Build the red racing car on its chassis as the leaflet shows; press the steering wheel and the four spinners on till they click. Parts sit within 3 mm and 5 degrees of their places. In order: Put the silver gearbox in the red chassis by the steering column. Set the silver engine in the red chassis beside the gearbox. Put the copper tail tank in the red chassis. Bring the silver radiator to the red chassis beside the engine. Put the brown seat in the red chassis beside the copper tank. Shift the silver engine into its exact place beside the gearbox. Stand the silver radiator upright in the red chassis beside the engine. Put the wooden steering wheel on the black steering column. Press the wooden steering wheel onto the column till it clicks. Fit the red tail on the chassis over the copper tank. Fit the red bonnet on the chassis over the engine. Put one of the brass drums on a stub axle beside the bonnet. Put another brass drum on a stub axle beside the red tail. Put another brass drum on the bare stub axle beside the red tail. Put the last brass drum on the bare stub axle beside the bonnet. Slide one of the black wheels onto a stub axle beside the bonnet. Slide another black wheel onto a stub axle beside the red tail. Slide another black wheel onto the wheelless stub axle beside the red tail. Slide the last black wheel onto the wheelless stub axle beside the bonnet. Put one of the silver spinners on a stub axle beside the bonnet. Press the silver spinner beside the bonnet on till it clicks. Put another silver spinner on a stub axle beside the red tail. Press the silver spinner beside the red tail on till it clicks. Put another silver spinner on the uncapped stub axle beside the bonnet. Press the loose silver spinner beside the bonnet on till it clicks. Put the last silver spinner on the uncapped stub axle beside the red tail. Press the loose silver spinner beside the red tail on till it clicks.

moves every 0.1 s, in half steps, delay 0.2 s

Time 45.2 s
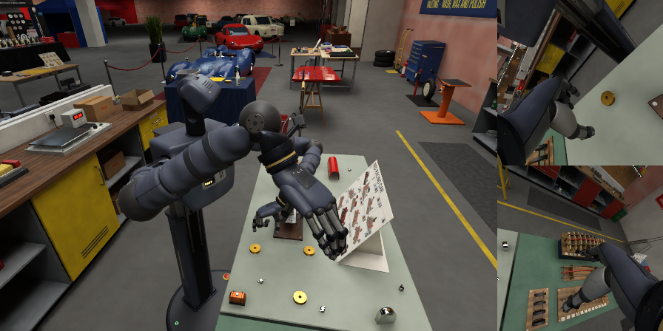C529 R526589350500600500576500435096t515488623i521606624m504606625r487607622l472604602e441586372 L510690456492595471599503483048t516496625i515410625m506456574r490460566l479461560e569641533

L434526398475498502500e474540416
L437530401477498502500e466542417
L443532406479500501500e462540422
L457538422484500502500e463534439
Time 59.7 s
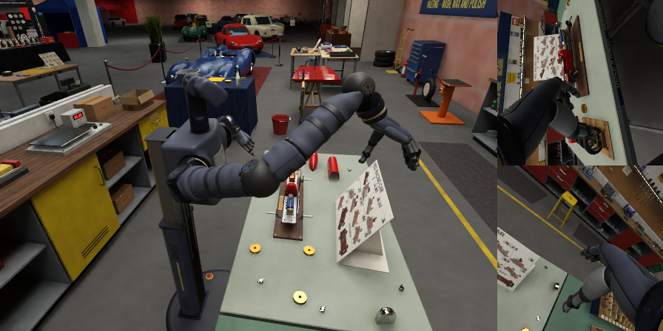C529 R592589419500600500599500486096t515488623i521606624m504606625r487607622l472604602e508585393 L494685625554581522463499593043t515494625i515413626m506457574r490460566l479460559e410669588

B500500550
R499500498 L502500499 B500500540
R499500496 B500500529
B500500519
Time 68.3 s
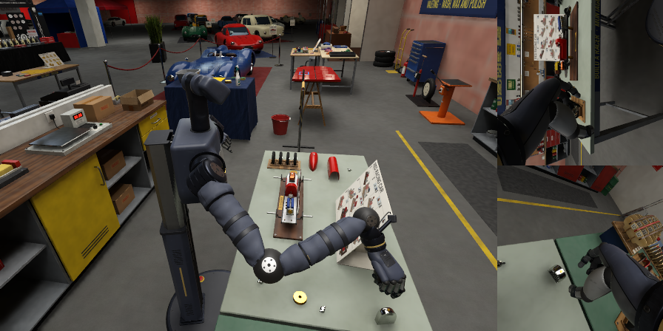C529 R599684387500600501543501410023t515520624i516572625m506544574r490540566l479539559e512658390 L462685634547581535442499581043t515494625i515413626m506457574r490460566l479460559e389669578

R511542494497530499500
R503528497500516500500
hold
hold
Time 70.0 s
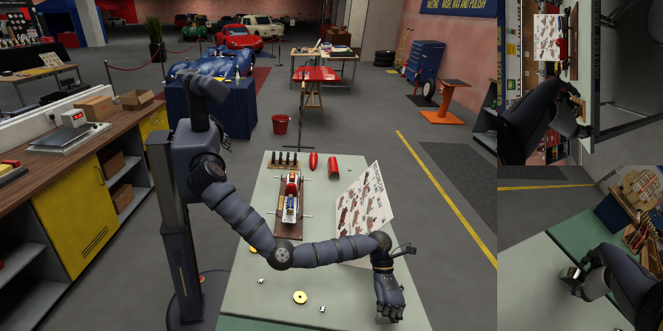C529 R604708384501600499509499400022t515521624i515572625m506544574r490540566l478539560e520663403 L462685634547581535442499581043t515494625i515413626m506457574r490460566l479460559e389669578

Rt500504500i500497500
Rt500503500i500497500
Rt500503500i500497500
Rt500504500i500497500
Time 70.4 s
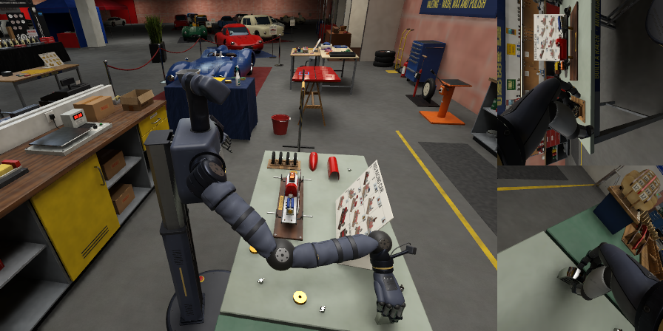C529 R604708384501600499509499400015t515526624i515569625m506544574r490540566l478539560e520663403 L462685634547581535442499581043t515494625i515413626m506457574r490460566l479460559e389669578

Ri500497500
Rt500504500i500497500
Rt500504500i500497500
Rt500499500i500496500
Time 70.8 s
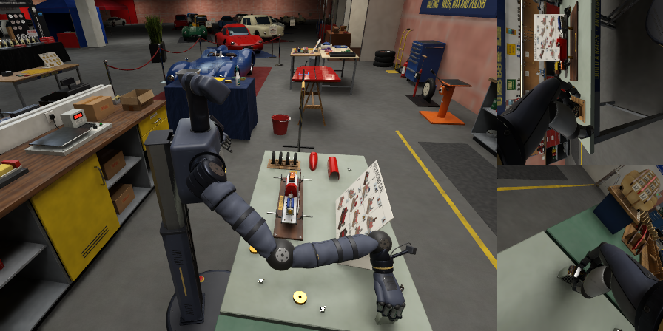C529 R604708384501600499509499400010t515530624i516566625m506544574r490540566l478539560e520663403 L462685634547581535442499581043t515494625i515413626m506457574r490460566l479460559e389669578

Rt500502499i500497499
Rt501508498i501492498m500500497r500500498l501501498
Rt501515495i501489496r500500497
Rm500500497l501501497
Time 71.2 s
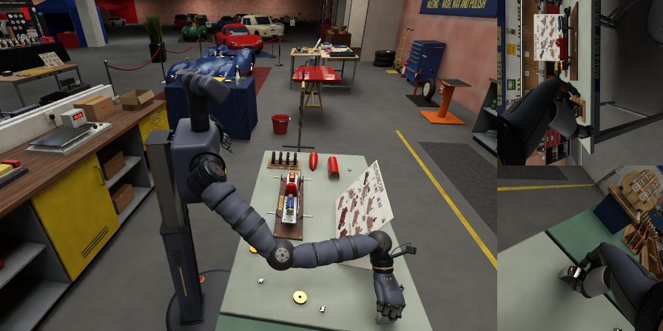C529 R604708384501600499509499400009t515530624i516564625m506544574r490540566l478539560e520663403 L462685634547581535442499581043t515494625i515413626m506457574r490460566l479460559e389669578

Rt501514496i502488497m500500497r500500497
Ri502488496m500500497r500500497l500500498
Ri502487496m500500497r500500497l500500498
Rm500500497r500500497l500500498
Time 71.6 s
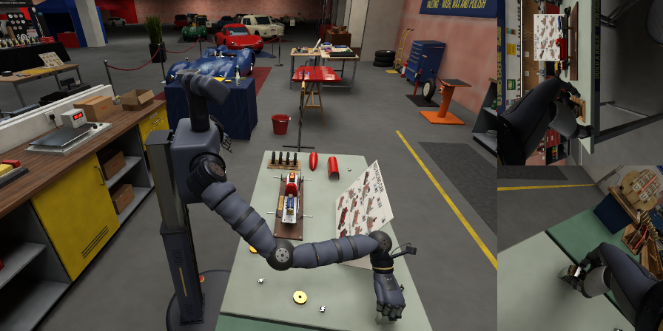C529 R604708384501600499509499400006t515532624i516564625m506544570r490540563l479540556e520663403 L462685634547581535442499581043t515494625i515413626m506457574r490460566l479460559e389669578

R498496501
R497472503500498500500m500500497r500501497l500501498
R494444508500492500500e496484478
R485418522500480500500m500500497l500501498
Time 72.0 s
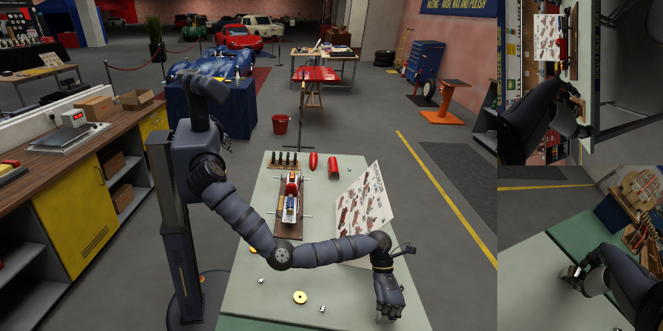C529 R604707384500600499510499400007t515532624i515563625m506544567r490540560l479540554e520663403 L462685634547581535442499581043t515494625i515413626m506457574r490460566l479460559e389669578

R474406539500470500500r500501498l500501498
R465404551501462502500
R463404556501454502500m500501498
R460404559501450502500m500501499r499502499
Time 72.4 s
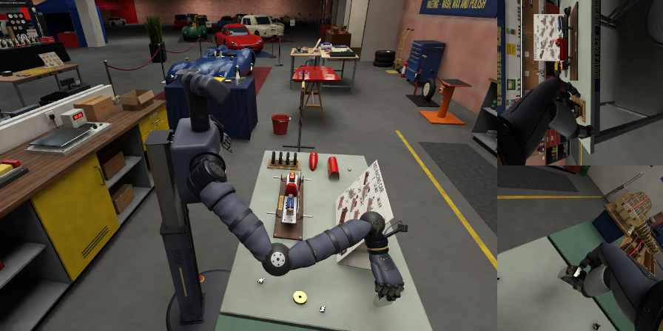C529 R600689391501600499527499404007t515532624i515563625m506544564r490541557l478541552e517661397 L462685634547581535442499581043t515494625i515413626m506457574r490460566l479460559e389669578

R458406562501448502500e486474467
R460406561503448501500e492470471
R460406561503448501500e498468477
R459404564500450500500e503446471
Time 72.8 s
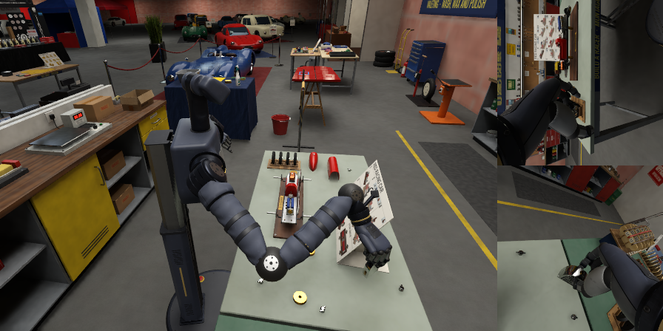C529 R591668404501600499561498421007t515532624i515563625m507545563r490543556l478542551e512657389 L462685634547581535442499581043t515494625i515413626m506457574r490460566l479460559e389669578

R459404564500454500500e502422463
R458406562503460501500e506412470
R463412556503466501500e507416478
R476446534503480501500e505448490
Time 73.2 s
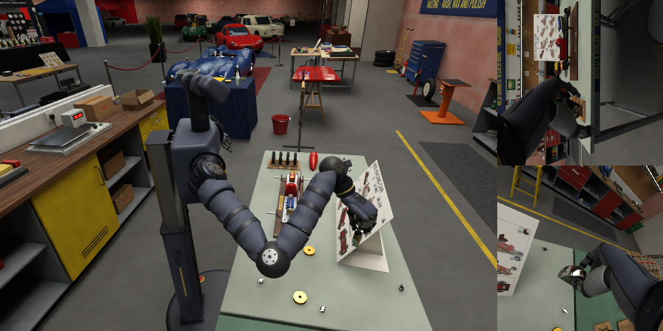C529 R581645419502600499587498450007t515532624i515563625m507545563r490543556l478542551e513640381 L462685634547581535442499581043t515494625i515413626m506457574r490460566l479460559e389669578

R492480513503492501500
R501498502
hold
hold
